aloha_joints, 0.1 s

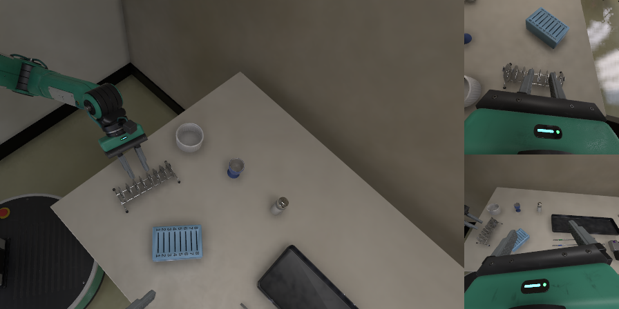R joints 21 38 15 129 -113 85 -19, 550 -327 353, 75 48 -45, 62 -75 23, 110. L joints 18 27 -30 122 -128 77 -18, 503 61 106, 30 -65 -70, -91 -42 0, 33. Torso joints 662. Camera 541 -312 960, 24 40 -88, 96 -20 18
[0.311, 0.464, -0.517, 2.132, -2.240, 1.337, -0.320, 0.30, 0.371, 0.670, 0.258, 2.257, -1.966, 1.484, -0.324, 1.00, 0.662]

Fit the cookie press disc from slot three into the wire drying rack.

[0.340, 0.514, -0.464, 2.207, -2.165, 1.402, -0.273, 0.58, 0.371, 0.670, 0.259, 2.258, -1.966, 1.484, -0.324, 1.00, 0.662]
